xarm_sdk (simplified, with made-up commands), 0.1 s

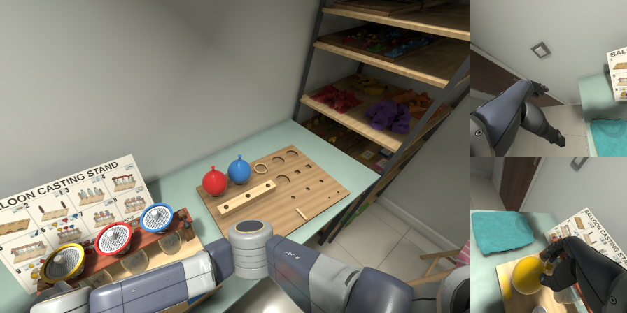R 219 333 997, 0 6 -100, 43 90 5, 32, tips 15 24 124, 24 71 126, 7 70 125, -10 40 66, -21 39 60. L 162 684 1244, 0 -1 -100, -60 -80 0, 96, tips 15 12 123, 21 -106 124, 4 -106 125, -13 -107 122, -28 -104 102. Base. Camera 114 -7 1548, 71 -10 -70, -13 -99 0
right.set_servo_cartesian([218.8, 332.6, 997.2, 177.0, -1.4, 154.4])
right.set_gripper_position(281)
right.move_thumb(15.2, 23.8, 124.0)
right.move_index(23.7, 70.8, 125.5)
right.move_middle(6.6, 70.3, 124.9)
right.move_ring(-9.9, 40.2, 65.7)
right.move_little(-21.4, 39.0, 59.7)
left.set_servo_cartesian([161.5, 683.7, 1244.4, 179.7, -0.2, -36.9])
left.set_gripper_position(850)
left.move_thumb(15.1, 12.0, 123.1)
left.move_index(21.1, -105.7, 124.2)
left.move_middle(4.0, -106.2, 125.3)
left.move_ring(-12.5, -106.9, 121.5)
left.move_little(-28.1, -104.4, 102.2)
base.move(0.0, 0.0, 0.0)

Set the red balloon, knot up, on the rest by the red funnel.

right.set_servo_cartesian([223.0, 327.4, 1014.5, 177.0, -1.4, 154.4])
right.set_gripper_position(280)
right.move_thumb(15.4, 23.5, 124.1)
right.move_index(23.7, 71.5, 125.5)
right.move_middle(6.2, 70.8, 124.9)
right.move_ring(-9.9, 40.3, 65.8)
right.move_little(-20.8, 39.0, 59.1)
left.set_servo_cartesian([161.5, 683.6, 1244.6, 179.7, -0.1, -36.9])
